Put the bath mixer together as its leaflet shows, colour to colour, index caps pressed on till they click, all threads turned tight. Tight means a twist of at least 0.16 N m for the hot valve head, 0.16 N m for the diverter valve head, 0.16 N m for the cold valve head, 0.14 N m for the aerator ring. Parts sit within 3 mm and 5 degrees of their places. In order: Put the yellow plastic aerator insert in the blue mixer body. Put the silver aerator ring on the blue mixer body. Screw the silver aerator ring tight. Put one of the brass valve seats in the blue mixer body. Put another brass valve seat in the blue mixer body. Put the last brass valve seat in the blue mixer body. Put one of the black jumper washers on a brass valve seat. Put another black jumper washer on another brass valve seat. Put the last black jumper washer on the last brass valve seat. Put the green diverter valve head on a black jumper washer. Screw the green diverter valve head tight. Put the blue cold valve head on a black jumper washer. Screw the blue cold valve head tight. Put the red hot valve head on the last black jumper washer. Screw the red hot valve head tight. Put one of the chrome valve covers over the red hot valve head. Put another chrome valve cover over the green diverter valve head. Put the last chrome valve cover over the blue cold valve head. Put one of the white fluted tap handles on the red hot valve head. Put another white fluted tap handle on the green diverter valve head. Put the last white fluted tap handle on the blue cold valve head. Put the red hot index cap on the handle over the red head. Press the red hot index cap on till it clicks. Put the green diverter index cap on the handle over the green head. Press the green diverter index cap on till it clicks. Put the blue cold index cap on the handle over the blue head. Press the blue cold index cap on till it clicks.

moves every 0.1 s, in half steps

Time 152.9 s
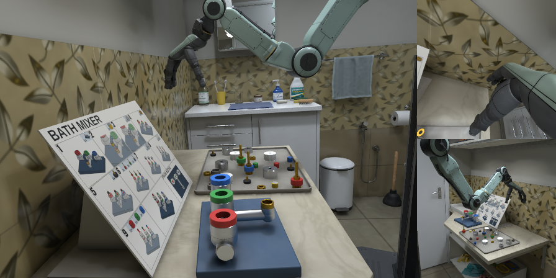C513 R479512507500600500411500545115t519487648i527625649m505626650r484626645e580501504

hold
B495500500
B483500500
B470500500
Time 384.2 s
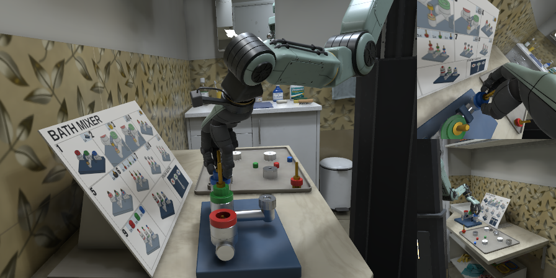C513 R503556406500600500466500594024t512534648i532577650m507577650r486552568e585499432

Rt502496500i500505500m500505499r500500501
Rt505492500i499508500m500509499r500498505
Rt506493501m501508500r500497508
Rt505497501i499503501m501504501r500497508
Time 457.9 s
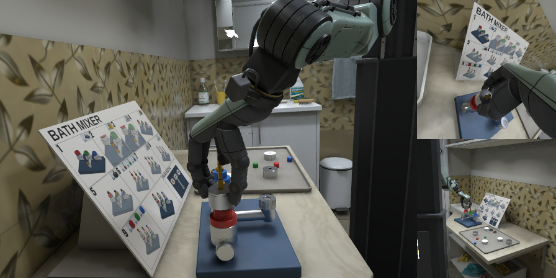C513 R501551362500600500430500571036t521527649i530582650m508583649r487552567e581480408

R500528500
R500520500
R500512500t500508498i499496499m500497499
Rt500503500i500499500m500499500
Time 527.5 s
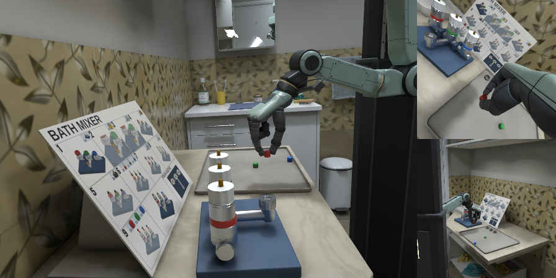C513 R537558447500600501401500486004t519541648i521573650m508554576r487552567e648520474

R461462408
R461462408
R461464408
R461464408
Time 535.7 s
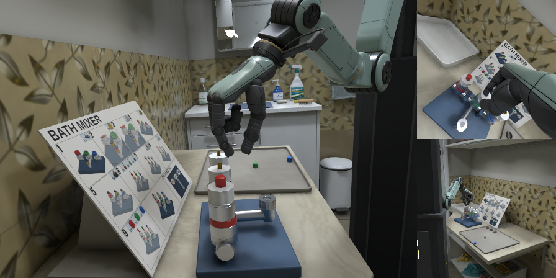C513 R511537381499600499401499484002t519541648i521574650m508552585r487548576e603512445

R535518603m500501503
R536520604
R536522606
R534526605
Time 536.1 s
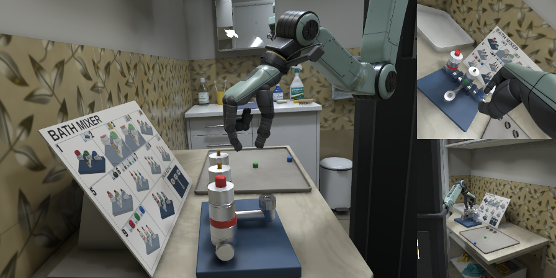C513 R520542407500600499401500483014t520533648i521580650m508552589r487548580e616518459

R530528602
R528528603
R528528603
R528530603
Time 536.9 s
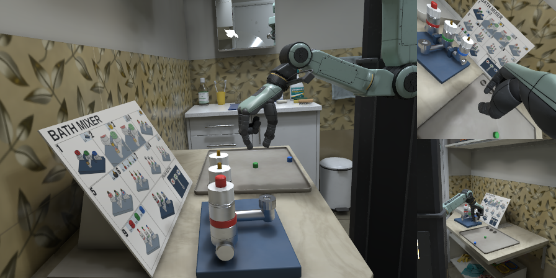C513 R532555453500600499401500483015t520533648i521580650m508552589r487548580e643520472

R518534599
R515536596502498499500
R511538593
R504534581
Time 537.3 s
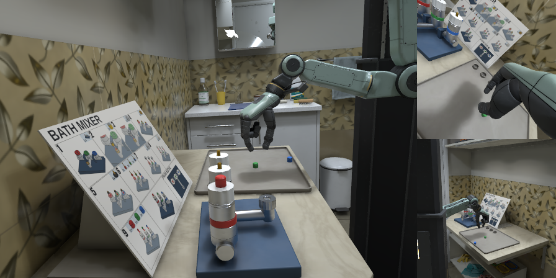C513 R535563475500600499402500482015t520533648i521580650m508552589r487548580e647520468

R499532565
R494528542
R492520521
R492510508
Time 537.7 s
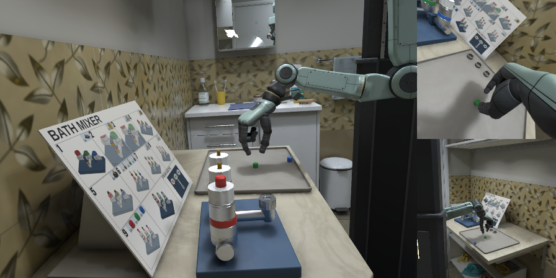C513 R534569485501600499402500482015t520533648i521580650m508552590r487548580e644520467

R496504502
hold
R502500499
hold
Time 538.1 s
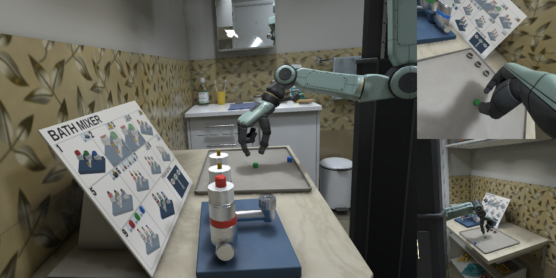C513 R534570485501600500402500482015t520533648i521580650m508552590r487548580e643520467

hold
hold
R502516499
R502532499
R502536499
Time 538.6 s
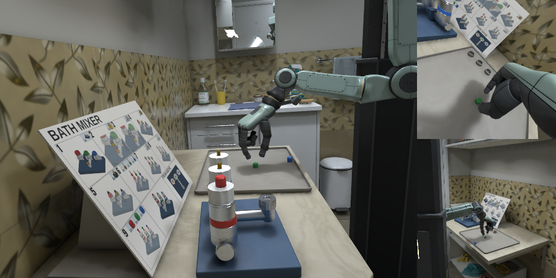C513 R534573485501600500402501482015t520533648i521580650m508552590r487548580e644520467

R500534500
R500526500
R500518500
hold
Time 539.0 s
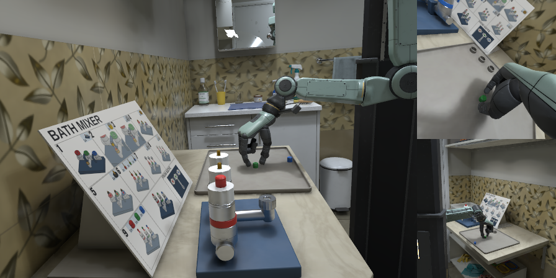C513 R534579485501600500402501482015t520533648i521580650m508552590r487548580e644520467

R500502500
hold
Rt500503501i500496500
R500500500t500506500i501492500
Rt500509500i500494500
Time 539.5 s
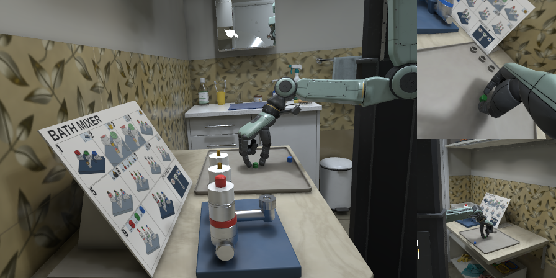C513 R534579485501600500402500482010t520535649i521576650m508552590r487548580e644520467

Rt500505500i501494500
Rt500501500i500496500
Rt500502499i501495499m500500499r500500499
R500502500t501506498i501492497m500500497r500500497
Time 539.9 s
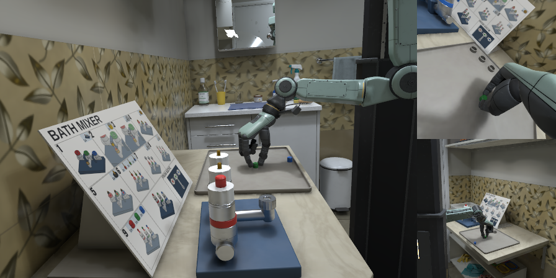C513 R534579485500600500402500482005t519538649i521572651m508553589r487548580e644520467

Rt501510497i501491497m500499496r500500496
Rm500500496r500500496
Rt501511497i502491497m500500496r500500497
Rm500500496r500500497
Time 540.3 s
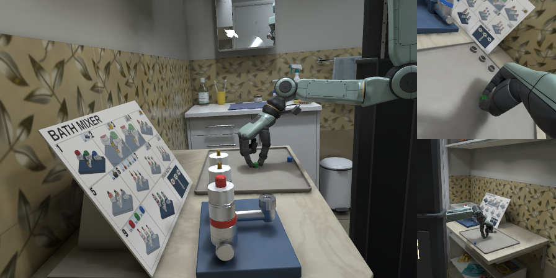C513 R534580485501600500402500482003t520539648i521571650m508553584r487548575e644520467

Rm500500496r500500497
Rm500500496r500501497
R503492497m500500496r500501497
R510480487
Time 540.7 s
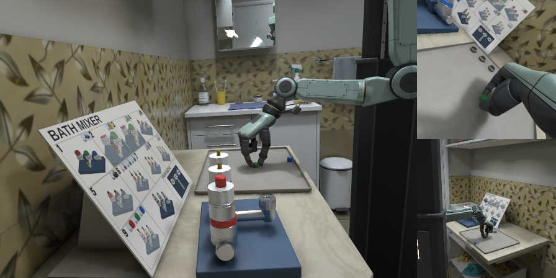C513 R534579485500600500402500482003t519539648i522571650m508553579r487549571e644520467

R510470467m500501497r500501497
R504460442
R496454424500502500500
R487450414t502510497r500502499
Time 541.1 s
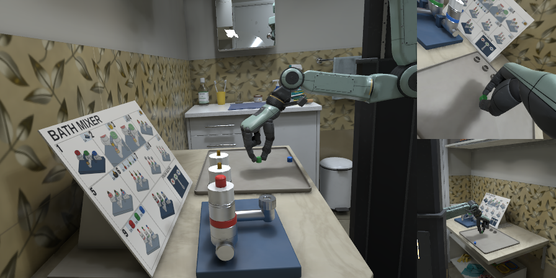C513 R535570473500600501401500483004t519539648i522571650m508554576r487550568e649520468

R482450407
R477452405498500501500
R475454406
R474456407
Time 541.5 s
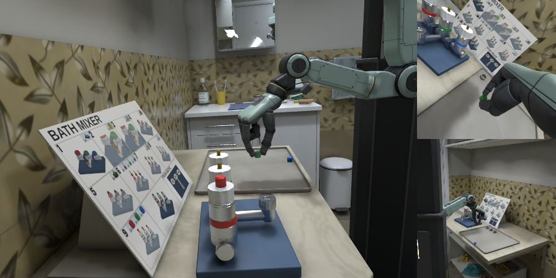C513 R531560452500600501401500484004t520540648i522572650m508554576r487552567e643520472

R471456406
R471458406
R469458407
R467458407
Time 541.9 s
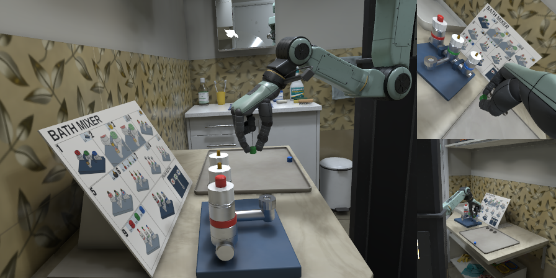C513 R524550431500600501401500484004t520540648i522572650m508554576r487552567e630521469

R465460408
R463462407500502500500
R461466408
R460466406
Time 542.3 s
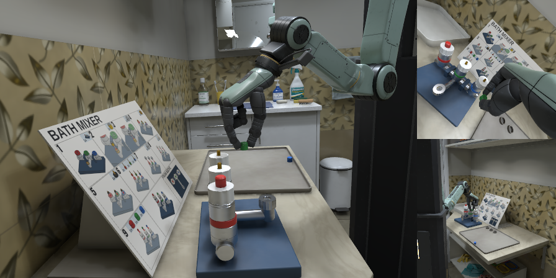C513 R516542410500600501401500485004t520540648i522572650m508554576r487552567e614518459

R457470409498500501500
R456474412
R456482423
R460492437498500501500
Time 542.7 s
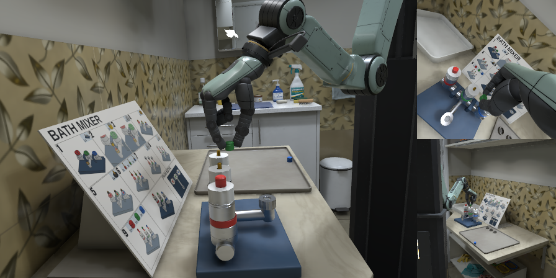C513 R507536391500600501401500485004t520540648i522572650m508554576r487552567e600512446

R471504458
R482512477
R491514493
R496508500
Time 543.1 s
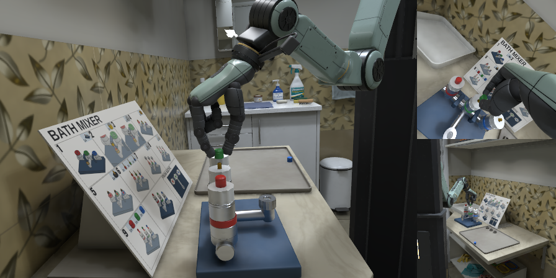C513 R502538384500600500401500485004t520540648i522572650m508554576r487552567e596509442

R498502501
hold
hold
hold
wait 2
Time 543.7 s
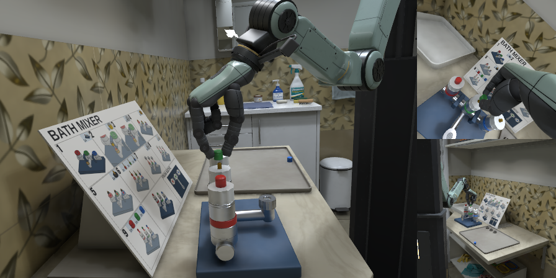C513 R502538384500600500401500485004t520540648i522572650m508554576r487552567e596509442

R501506502
R503512501
R502514499
R500512500
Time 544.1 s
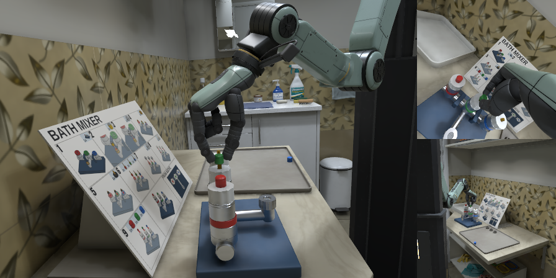C513 R502541385500600500401500485004t520540648i522572650m508554576r487552567e597510443

R500512500
R500512500t503510497i501490497
R500508500
Rt502507498i501493498
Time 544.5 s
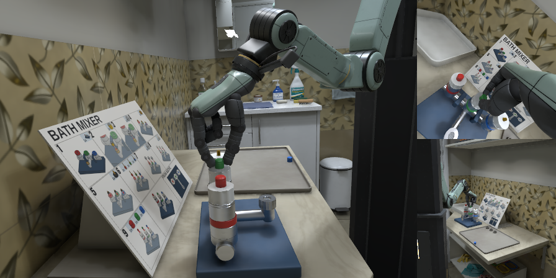C513 R502543385500600500401500485004t521540648i522572650m508554576r487552567e597510443

R500502500t499503499i500498499
Rt499500500i500501500
Rt499500500
Rt499499500i500501500
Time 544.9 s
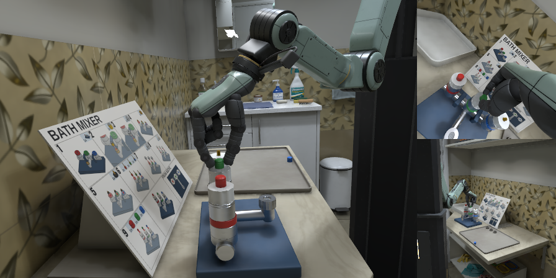C513 R502543385500600500401500485006t520538648i522573650m508554576r487552567e597510443

Rt500499500
Rt500497500i500503500
Rt500496500i500503500
Rt500497500i500504500m500500502r500499502
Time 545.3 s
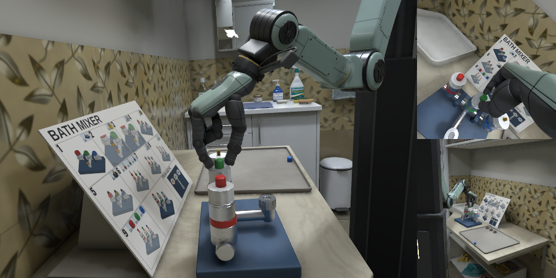C513 R502543385500600500401500485011t520535648i522576650m508554576r487552567e597510443

Ri499502500m500499507r500498506
Ri499502500m500500507r500499506
R500498500m500500504r500499507
R500494500m500500503r500499506
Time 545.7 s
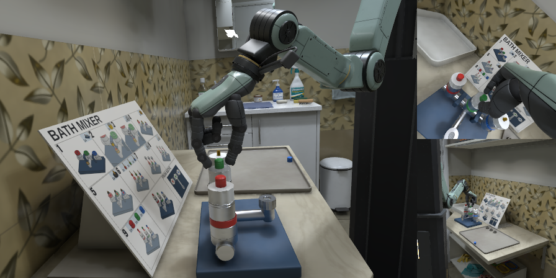C513 R502543385500600500401500485012t520534648i521579650m508553583r487550575e597510443

R500486500r500498505
R500478500t500501500i500498500m499500506r500499503
R500480500t500504500i500495500
R502486499
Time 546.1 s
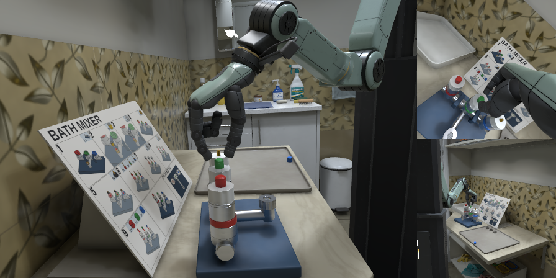C513 R502539385500600500401500485009t520536648i521576650m508553589r487549579e596509443

Rt499503500i500495500m500500501
R500498500t500503500i501495500
Rt500503500i501495500
Rt500503500i501495500
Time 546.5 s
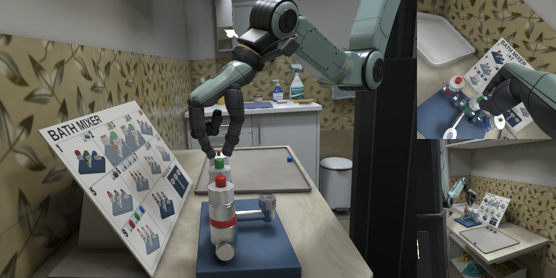C513 R502538385500600500401500485002t520540648i522570650m508553589r487549579e596509442

Rt500503500i500495500
Rt499503500i500495500
Rt500504500i501495500
hold
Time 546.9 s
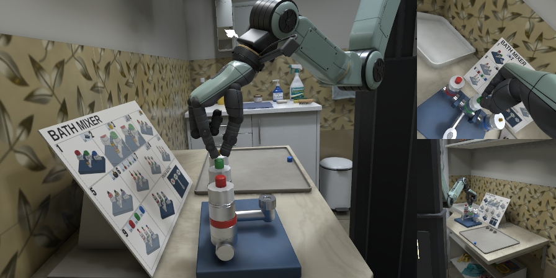C513 R502538385500600500401500485000t519544648i522564651m508553589r487549579e596509442

Rt500504500
R500502500t500504500
Rt500504500
R500504500t500501500i500498500
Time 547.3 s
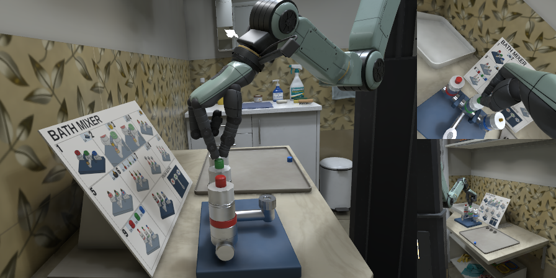C513 R502539384500600500401500485000t520547649i523564651m508553589r487549579e596509442

R500506500t501506498i501491497m500500499r500500499
R501506502t501507498i501490497m500500496r500500497
R501508502t501509497r500500496
R500510500t500506499i500498500m500500496
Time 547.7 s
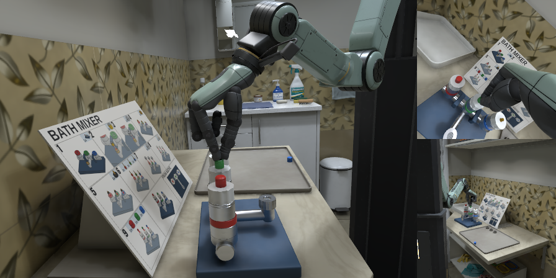C513 R502540385500600500401500485000t519546649i523560650m508553586r487549576e597509443

R502514499t501512497i502490497m500500497r500501497
R502518499t501509498i501493498
R500522500i501492497r500500499
R500526500m500500501r500500501
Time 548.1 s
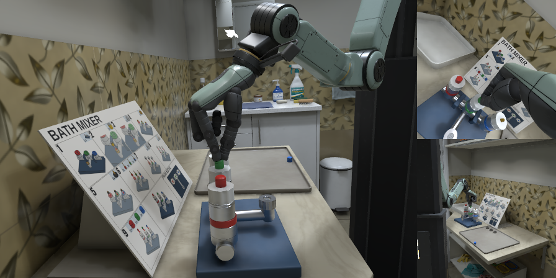C513 R502540384499600499401499485000t519547649i523560650m508553583r487549574e597509443

hold
Rr500500501
hold
hold
R507510512501508497500
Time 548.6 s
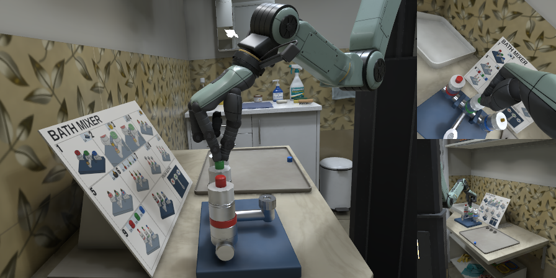C513 R502540384499600499401499485000t519546649i523559649m508553584r487549575e597510443

R515500526501518497500i501494498
R529500548502526499500t501503498i500500499m500500502r500500501
R545502570502534499500t500493499i498512502m500500504r500499503
R551502580500536500500t500486500i497519502m500500505r500499504
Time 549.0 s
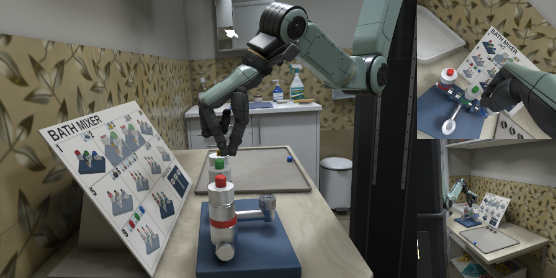C513 R507540394500600500400500504000t519544649i523561650m508553586r487549576e602513447

R553508584502536499500
R550514587502538499500i498514499r500500502
R547516586501538497500i500505498
R550516587501538497500
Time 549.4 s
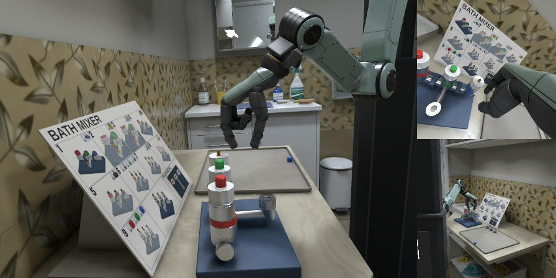C513 R519543413500600499405500532015t519532649i520580651m508553590r487548580e613517456

R552516587502536499500t501500499
R552518587502536499500
R552520587502538499500
R550520587502538499500
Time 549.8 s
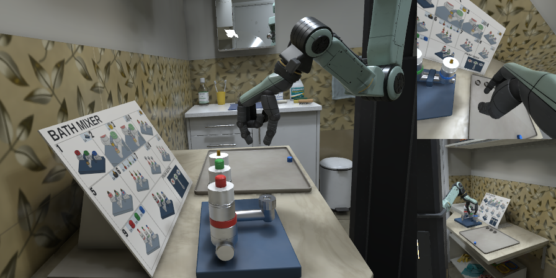C513 R530546432499600499418500557015t520533648i521580650m508553590r487548580e624520464

R549520586502538499500
R552522587502538499500
R552522587501536497500
R550522587502536499500
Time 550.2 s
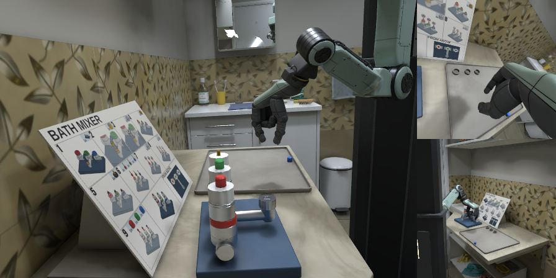C513 R541551451500600499437501577015t520532648i521580650m508553590r487548580e635521471

R551524585502538499500
R551526585502538499500
R549526586502536499500
R549526586502536499500
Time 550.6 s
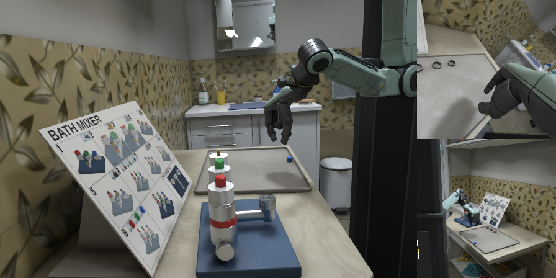C513 R552556470500600499461501592015t520532648i521580650m508553590r487548580e646520475

R550528583502538499500
R546530578502538499500
R541532572502536499500
R535532557502536499500
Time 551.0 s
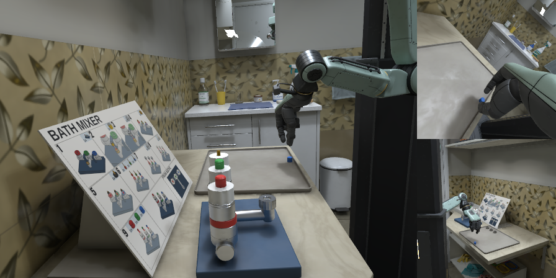C513 R562563488500600499488501599015t520532648i521580650m508553590r487548580e654519474

R527530543502536499500
R514528527502530499500
R505522511502520499500
R502512504502510499500
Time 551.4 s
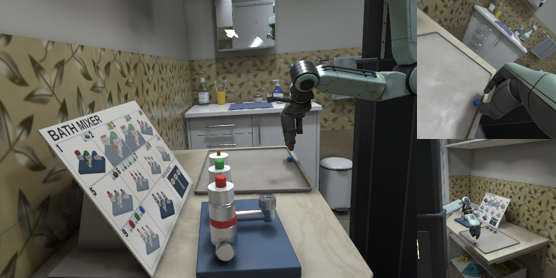C513 R566569494500600499510501600015t520532648i521580650m508553590r487548580e653519473

hold
R500500500
hold
hold
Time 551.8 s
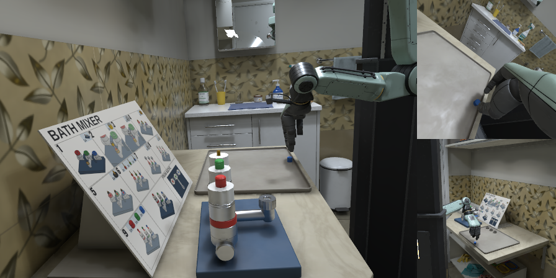C513 R566570494500600500511500599015t520532648i521580650m508553590r487548580e652519473

R500516500500502500500
R502532499
R502536499
R502534499
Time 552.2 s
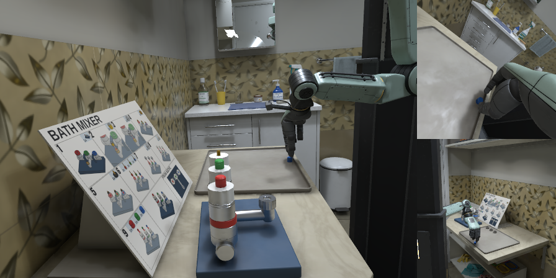C513 R566575494500600500512500599015t520532648i521580650m508553590r487548580e652519473

R500526500
R500518500
hold
R500502500
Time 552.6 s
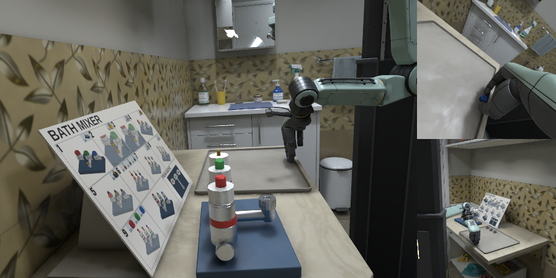C513 R566579494500600500512500599015t520532648i521580650m508553590r487548580e652519473

R500500500i500499500
Rt500504500i500496500
Rt500507500i501493500
R500500500t500510500i501491500
Rt500502499i500497499m500500499r500500499
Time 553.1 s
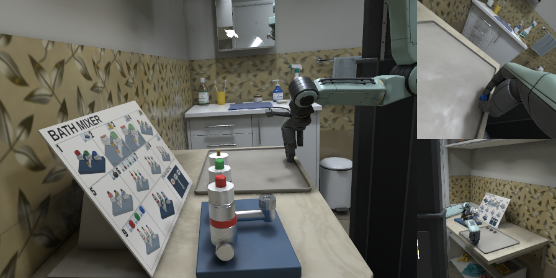C513 R566579494500600500512500599005t520539648i521573650m508553590r487548580e652519473

Rt500505498i500494498m500500496r500500497
Rt501508497i501492497r500500496
Rt501508498m500500496r500500496
Rm500500496r500500497
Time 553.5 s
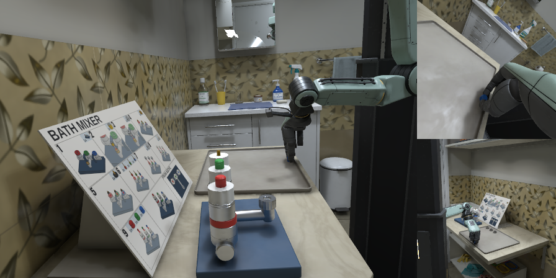C513 R566580494500600500512500599004t520540648i521572649m508553586r487548576e652519473

Rm500500496r500500497
Rm500500496r500500497
R499498498m500500496r500501497
R496486495500494500500m500500496r500501497
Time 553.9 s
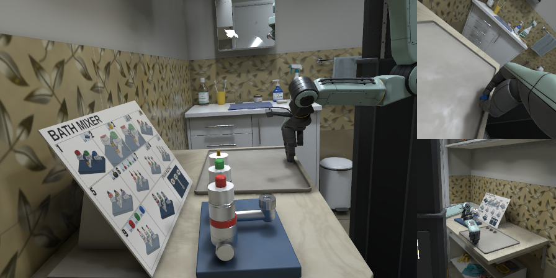C513 R566579494500600500512500599004t520539648i521572649m508553580r487549572e652519473

R490470487500488500500
R477460466500482500500m500501497r500501497
R462456447500476500500
R450456432500474500500
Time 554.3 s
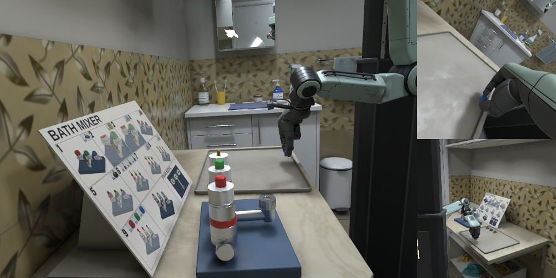C513 R562572489500600500501500600004t520540648i521572649m508554577r487550569e650519474

R442456425500474500500m500500499r500502499
R441458423499474498500
R443460422497474499500
R442462420498474501500
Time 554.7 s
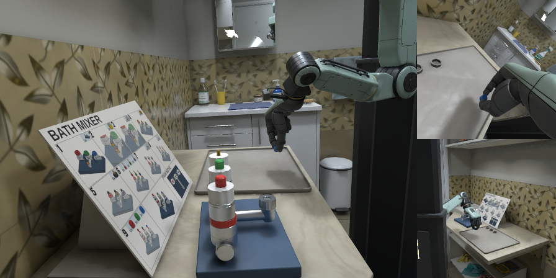C513 R548562470500600501479499598004t520540648i521572649m508554576r487552567e638521472

R440464419498474501500
R440464419497474499500
R440464421497476499500
R440466419498476501500
